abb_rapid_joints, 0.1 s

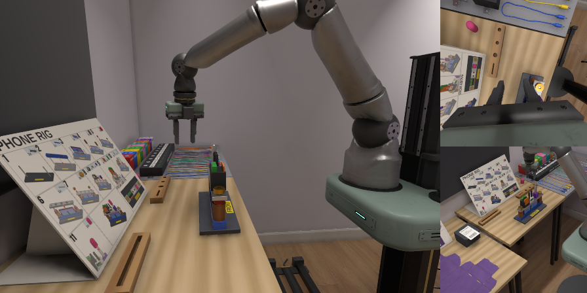R joints -16 33 -36 90 13 59 51, 591 -127 995, 4 -15 -99, -96 -30 0, 41. Torso joints 485. Base. Camera 548 654 1129, -9 -98 -20, -100 9 -1
MoveAbsJ [-15.5,32.6,-36.3,89.7,13.0,58.8,51.0], vmax, fine, tool0;
g_MoveTo 40.7;
Set_torso [485.2];
Set_base [0.0,0.0,0.0];

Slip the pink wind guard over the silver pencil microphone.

MoveAbsJ [-10.5,38.9,-34.1,82.3,13.9,57.4,45.8], vmax, fine, tool0;
g_MoveTo 42.7;
Set_base [0.0,0.1,0.0];
